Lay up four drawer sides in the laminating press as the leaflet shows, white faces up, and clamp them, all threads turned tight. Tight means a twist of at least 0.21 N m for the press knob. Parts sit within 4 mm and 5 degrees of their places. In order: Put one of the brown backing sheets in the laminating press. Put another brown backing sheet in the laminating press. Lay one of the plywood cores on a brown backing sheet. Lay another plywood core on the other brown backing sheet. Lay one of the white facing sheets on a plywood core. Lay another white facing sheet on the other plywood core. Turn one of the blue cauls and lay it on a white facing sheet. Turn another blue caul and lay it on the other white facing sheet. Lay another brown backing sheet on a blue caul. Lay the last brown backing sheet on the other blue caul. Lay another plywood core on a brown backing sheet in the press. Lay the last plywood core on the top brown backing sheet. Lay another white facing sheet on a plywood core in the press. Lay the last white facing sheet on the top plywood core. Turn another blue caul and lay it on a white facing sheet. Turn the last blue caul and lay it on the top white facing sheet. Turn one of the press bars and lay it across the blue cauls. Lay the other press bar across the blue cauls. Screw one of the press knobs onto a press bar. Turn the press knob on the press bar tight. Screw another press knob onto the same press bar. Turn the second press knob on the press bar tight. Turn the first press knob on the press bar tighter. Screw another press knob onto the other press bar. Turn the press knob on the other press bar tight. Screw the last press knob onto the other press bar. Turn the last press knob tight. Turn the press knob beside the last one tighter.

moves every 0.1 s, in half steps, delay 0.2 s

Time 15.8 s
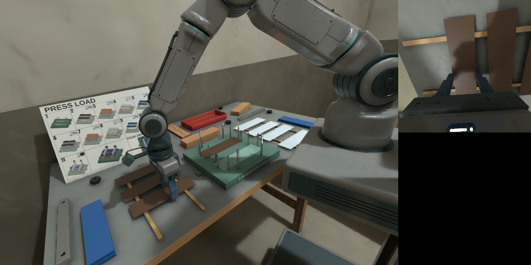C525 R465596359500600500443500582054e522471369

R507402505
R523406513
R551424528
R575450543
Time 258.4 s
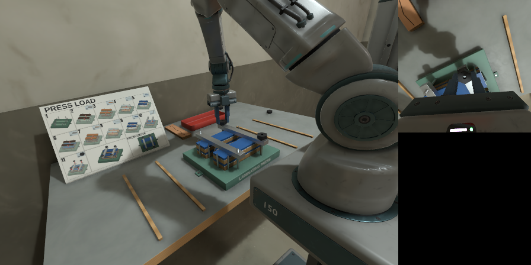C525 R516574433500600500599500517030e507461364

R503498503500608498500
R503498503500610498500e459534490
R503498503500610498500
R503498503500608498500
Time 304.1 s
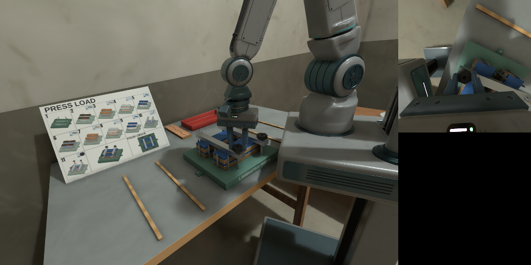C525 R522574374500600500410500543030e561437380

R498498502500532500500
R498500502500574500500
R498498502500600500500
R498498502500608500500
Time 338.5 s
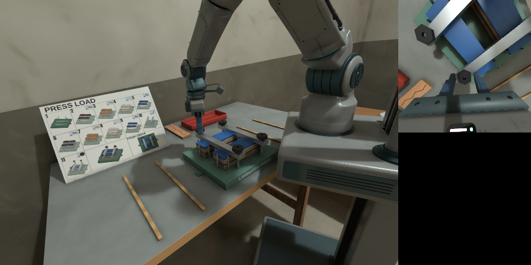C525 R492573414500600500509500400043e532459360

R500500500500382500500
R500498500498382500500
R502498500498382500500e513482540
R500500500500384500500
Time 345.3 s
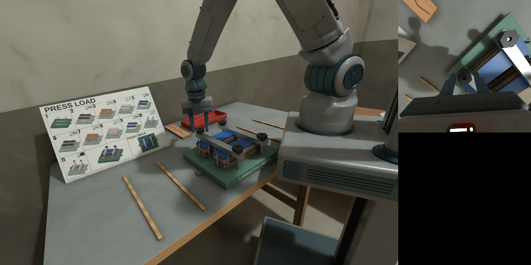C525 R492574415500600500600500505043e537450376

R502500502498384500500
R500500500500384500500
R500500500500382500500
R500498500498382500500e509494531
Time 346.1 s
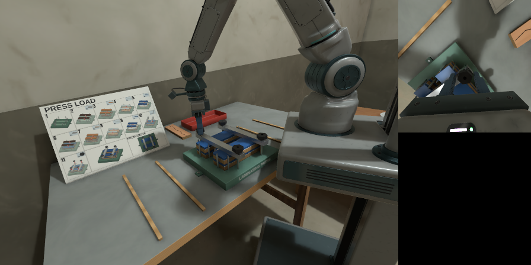C525 R492574414500600500484500599043e542446392

R500500500500442500500
hold
hold
hold
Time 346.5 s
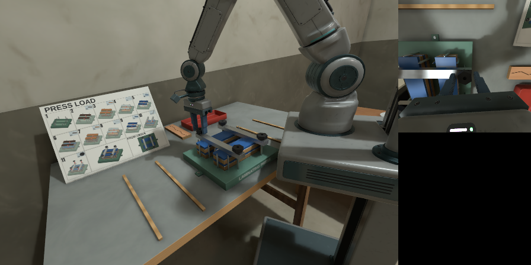C525 R492574415500600500433500574043e543446397

R502500500498502500473
hold
R502500500500500500500
hold
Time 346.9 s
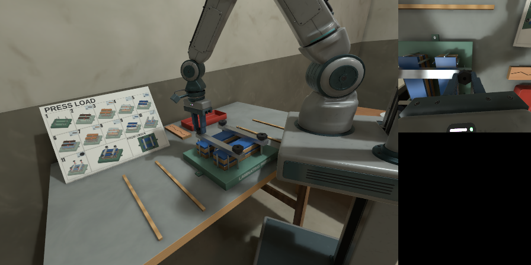C525 R492574415500600500434500575031e543446398

R502500500500516500500
R502500500500556500500
R502500500500590500500
R502500500500606500500
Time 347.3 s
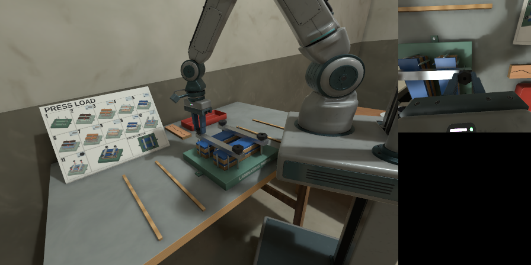C525 R492574415500600500440500580030e543446397

R502500500502608500500
R502500500502608500500
R502498500500610498500e489506459
R502498500502610498500
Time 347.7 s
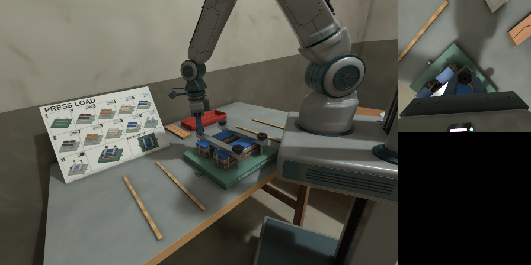C525 R492574415500600500509500600030e542446392

R502498500502608498500
R502498500500608498500
R502498500500608498500
R502498500500608498500
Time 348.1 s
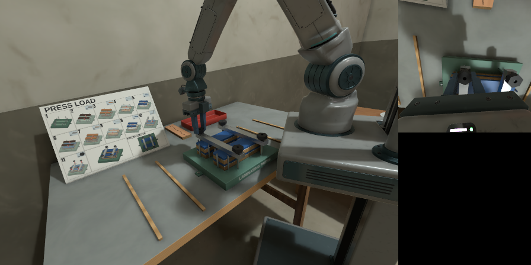C525 R492574415499600500576501565030e540448385

R502498500500608498500
R502498500500608498500
R500498500500608498500e484520452
R500498500500608498500
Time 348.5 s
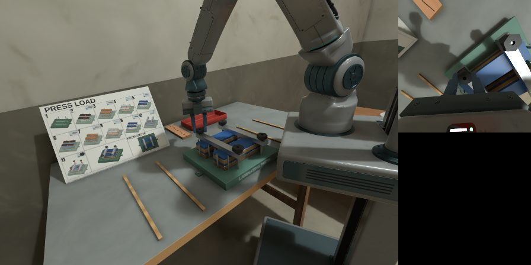C525 R492574415499600500600501493030e538450377

R500498500500608498500
R500498500500608498500
R500498500500608498500
R500498500500608498500
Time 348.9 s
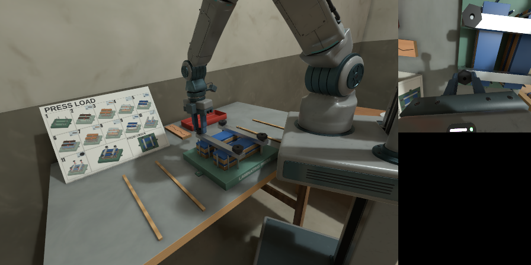C525 R492574415499600500567501425030e535454368

R500498500500606498500
R500498500500606498500e484536454
R500498500500592500500
R500498500500554500500
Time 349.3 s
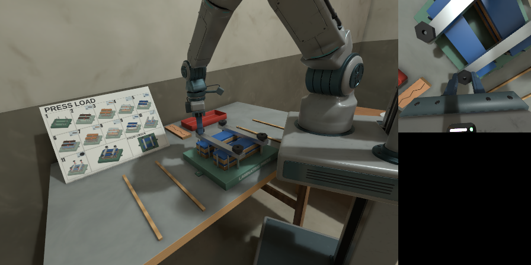C525 R492574415500600500497500400030e532459360

hold
hold
hold
hold
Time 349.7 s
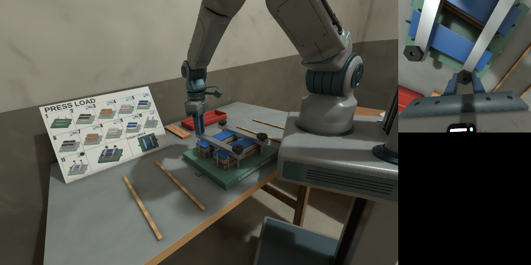C525 R492574414500600500464500407030e530463355

R500498502500500500513
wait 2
R500498500
R500500500500482498500
R500500500500438500500
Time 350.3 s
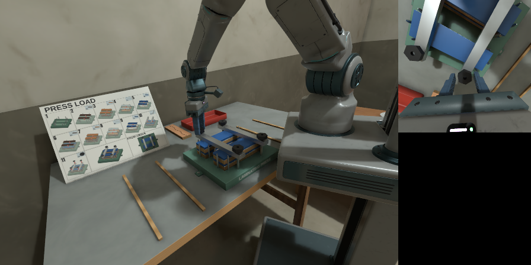C525 R492574415500600500464500407043e530463355

R500500500500402500500
R502498500500386500500
R500500500500382500500e513470542
R500500500498382500500
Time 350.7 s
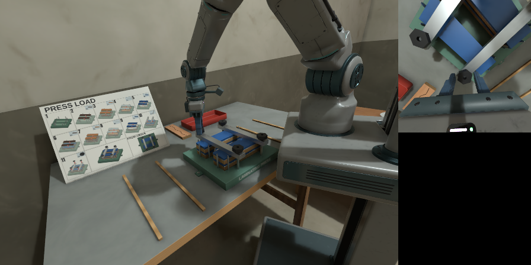C525 R492574415500600500501500400043e532460359

R500500500498382500500
R500498500500384500500
R500500500500384500500
R500500500500384500500
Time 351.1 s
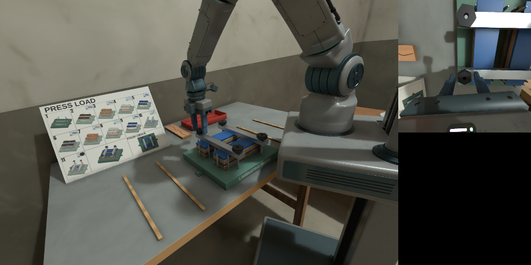C525 R492574415500600500575500434043e535454369

R500500500500382500500e512486538
R502498500498382500500
R500498500498382500500
R500500502500384500500
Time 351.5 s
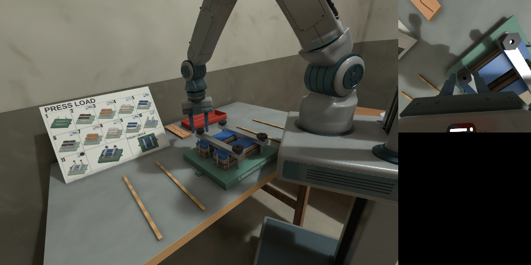C525 R492574415500600500599500511043e538450378

R500500500500384500500
R502500498500384500500
R500500500500382500500
R500500500500382500500e507496531
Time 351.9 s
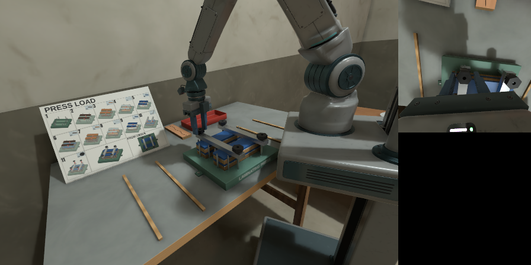C525 R492574415500600500558500581043e540447386

R500500500500384500500
R500500500500384500500
R500500502498400500500
R500498500498442500500
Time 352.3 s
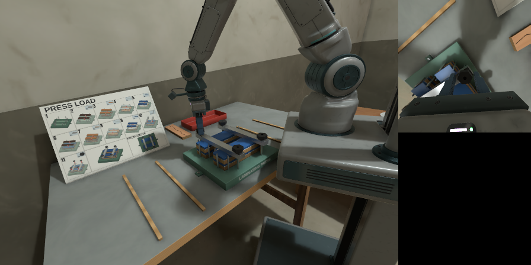C525 R492574414500600500478500598043e542446393

R500498500500482500500
hold
hold
R500500500500500500473
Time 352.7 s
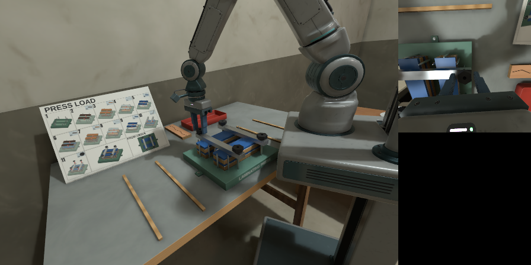C525 R492574415500600500437500577043e543446398

hold
hold
hold
R500500500500516500500
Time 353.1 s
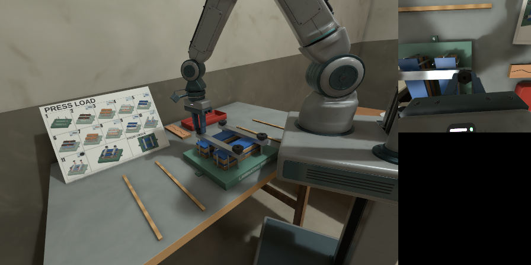C525 R492574415500600500437500577030e543446398

R500500500500556500500
R500500500500590500500
R500500500500606500500e490504463
R500500500500606500500
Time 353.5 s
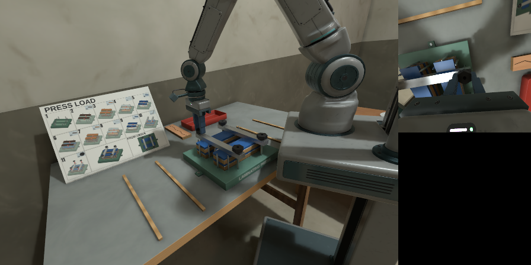C525 R492574415500600500458500591030e543446396

R500500500500606498500
R500500500500606498500
R500500500500608498500
R500500500500608498500
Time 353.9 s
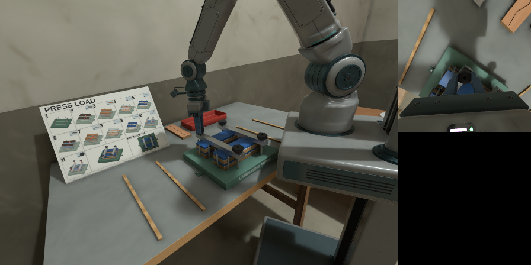C525 R492574415499600500532500595030e541447389

R500500500500606498500
R500500500500606498500e487514458
R500500500500606498500
R500500500500606498500
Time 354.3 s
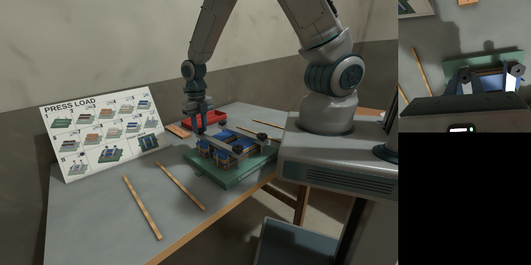C525 R492574415499600500589501546030e539448383

R500500500500606498500
R500500500500608498500
R500500502500608498500
R500500502500606498500
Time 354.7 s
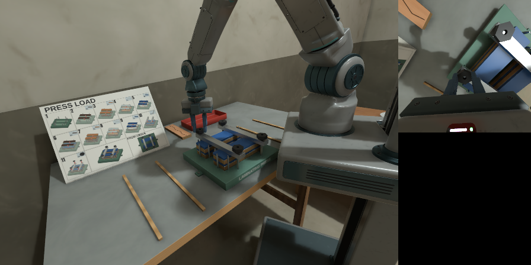C525 R492574415499600500596501472030e537451375

R500500502500606498500e482526453
R500500502500606498500
R500498502500606498500
R500498502500608498500
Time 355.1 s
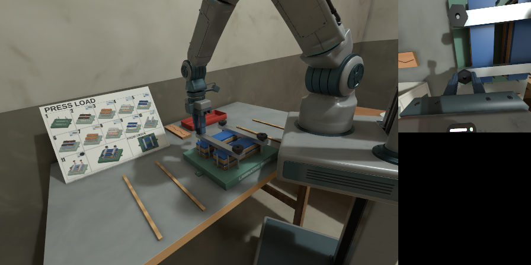C525 R492574415499600500550500413030e534455366

R500498502500608498500
R500498500500592498500
R500498500500552498500
hold
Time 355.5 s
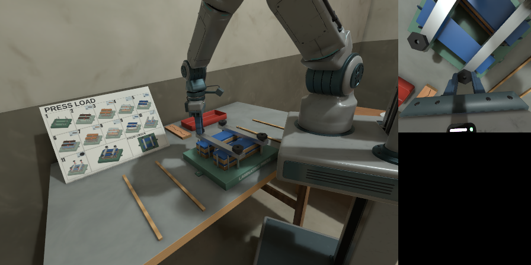C525 R492574415499600500477500403030e531461358

hold
R500498502500498498513
hold
R502500500500496498500
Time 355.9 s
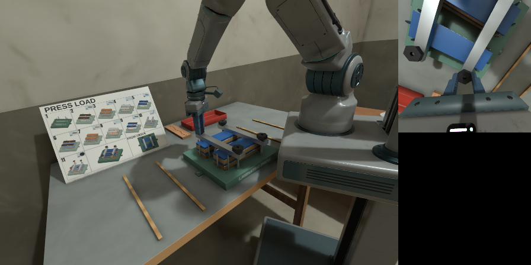C525 R492574415499600500463500407035e530463355

R502502500500462500500e504492509
R502500500500418500500
R502500502500390500500
R500500500498384500500
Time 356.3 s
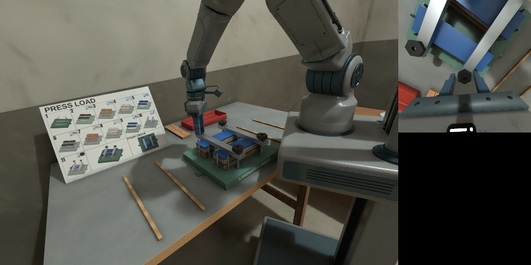C525 R492574415500600500480500402043e531463356

R500500500498382500500
R500498500500382500500e513474542
R500498500500382500500
R500500498500384500500
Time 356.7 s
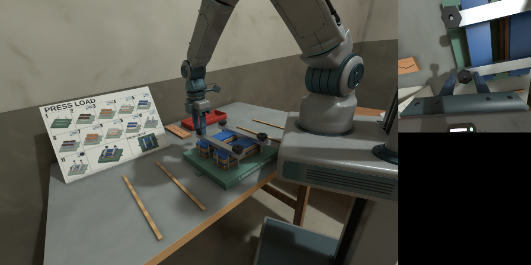C525 R492574415500600500559500419043e534456365

R500500500500384500500
R502500502500382500500
R500500500498382500500
R500500500498384498500
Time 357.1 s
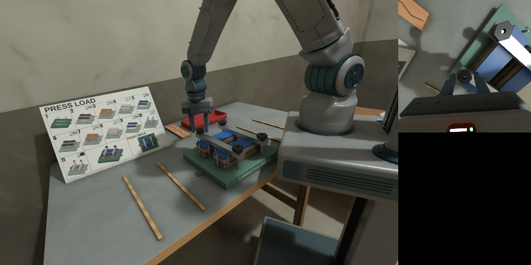C525 R492574415500600500599500490043e536451374

R500498500500384500500e511490534
R500498500500382500500
R500500500500382500500
R500500500498384500500
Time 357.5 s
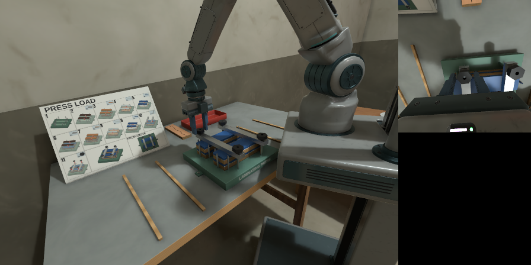C525 R492574415500600500574500567043e539448383

R500500500498384500500
R500498500500384500500
R500500500500384500500e508498529
R500500500500386500500
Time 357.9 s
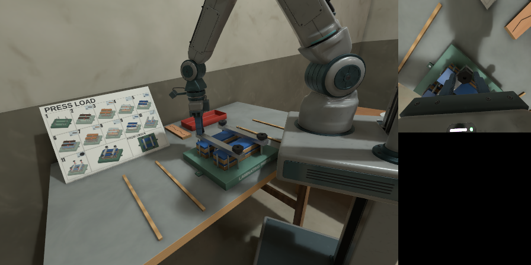C525 R492574415500600500500500600043e541446391

R502500500498420500500
R502500500500464500500
R500500500
hold
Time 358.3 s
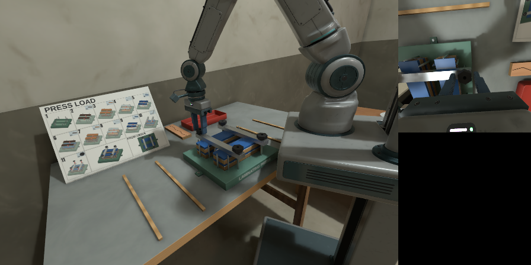C525 R492574415500600500438500579043e543446397

R500500500500502500473
hold
hold
hold
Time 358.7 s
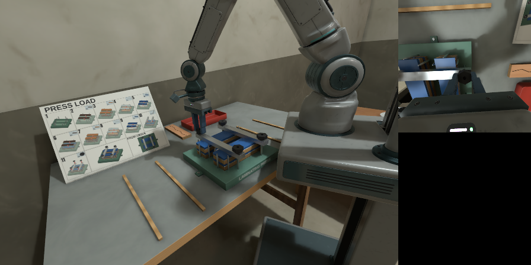C525 R492574415500600500438500578031e543446397

R502500500498504500500
R502500500500538500500
R502500500500582500500
R502500500500610500500
R502500500500618500500
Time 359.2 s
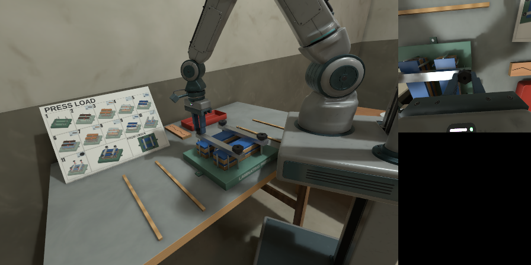C525 R492574415500600500445500584030e543446396

R502500500500620500500e487506460
R502500500500620500500
R502500500500618500500
R502500500500618500500
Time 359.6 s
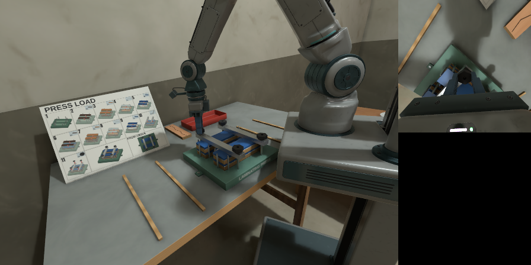C525 R492574415500600500522500598030e541447389

R502500500500620500500
R502500500500620498500
R502500500500618498500e486518452
R502498500500618498500
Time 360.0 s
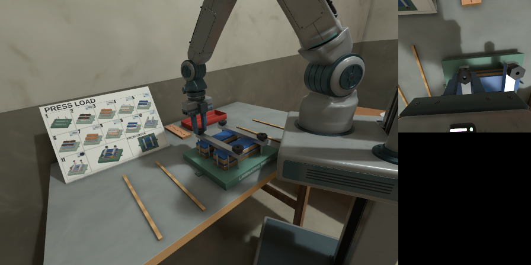C525 R492574415499600500587501549030e539448382

R500498500502618498500
R500498500502618498500
R500498500500618498500
R500498500500618498500
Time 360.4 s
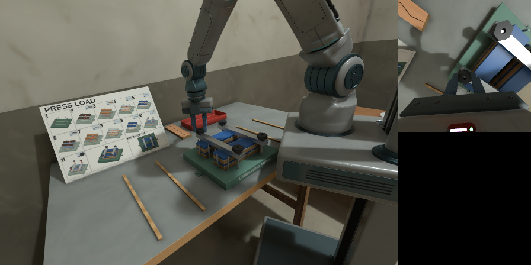C525 R492574415499600500595500468030e536452373

R500498500500618498500
R500498500500616498500e481534449
R500498500500616498500
R500498500500614498500
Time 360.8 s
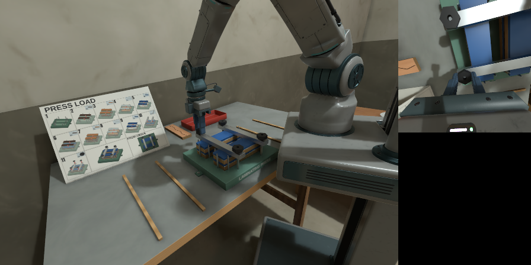C525 R492574415499600500539500408030e533457364

R500498502500580498500
R500498502500536500500
hold
hold
